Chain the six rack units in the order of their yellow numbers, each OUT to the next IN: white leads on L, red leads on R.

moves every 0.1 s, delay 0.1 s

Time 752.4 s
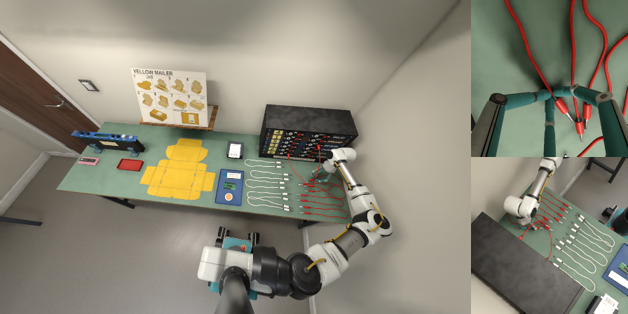C561 R639758354483598495439486422001t500497700i510506699m496503700e635672267

Rt500526488
Rm533481481
R499497498500501499500
R501490499501502497500
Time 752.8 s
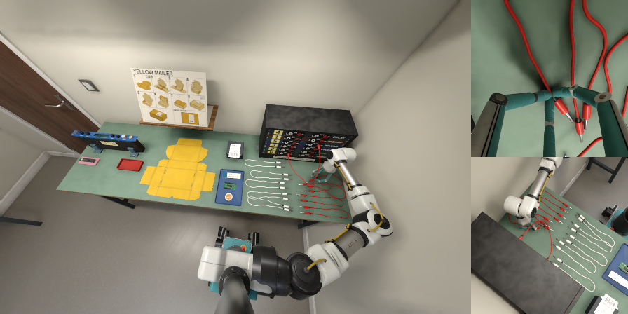C561 R639758354483598495439486422000t500497699i509506699m495502700e635672267

R504479501501505494500
R508465505502510491500t500524488i471483485m532482482
R510452507503516489500t500518492i478487490m524486487
R510440510504523488500t500512496i487492495m516491493
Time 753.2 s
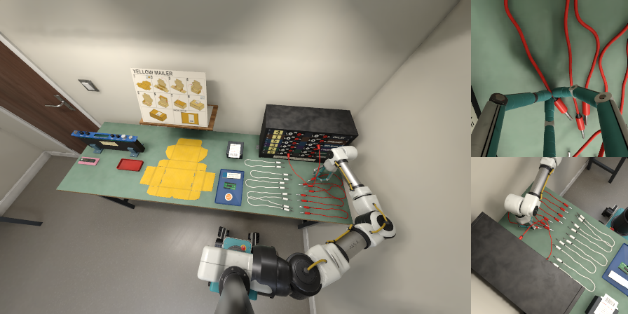C561 R641752355489599497434491426000t500497699i509506699m495503700e636671265

R508429511504531487500t500508497i491495497m511494495e503476498
R502420511505537487500t500508497
R495418510506542488500
R488420508508545490500
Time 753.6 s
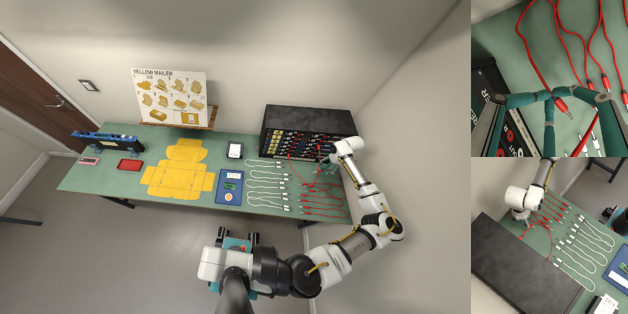C561 R644734359502600503415503447001t500496700i510506699m495503700e637664264

R482427507510547491500
R478435505511548492500
R476445504512548494500
R475454503513548495500
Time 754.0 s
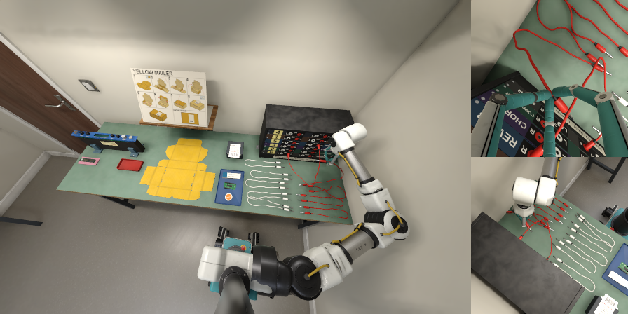C561 R641710362515598508401516494002t500496700i510506699m495503700e637658266

R475465502514548496500e495492511
R476473503515548497500m512493495
R478481503516547498500
R481487503517545498500
